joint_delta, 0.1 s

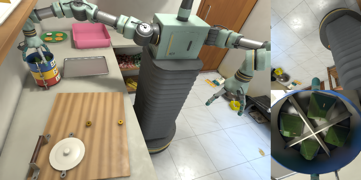R joints 64 121 -95 49 -90 94 -139, -60 -822 176, -1 0 -100, -81 -59 0, 142, tips 0 -84 144, 69 37 147, -70 38 146. L joints 101 32 -89 112 -116 114 -48, 438 113 237, 0 0 -100, 0 -100 0, 142, tips 0 82 147, 71 -41 147, -71 -41 147. Torso joints 365. Base. Camera 824 -444 732, -70 20 -69, 18 98 10

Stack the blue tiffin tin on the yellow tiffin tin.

R515502504505478507504489t499525506i474482505m528478505 L500501500500500500500500 B500500500
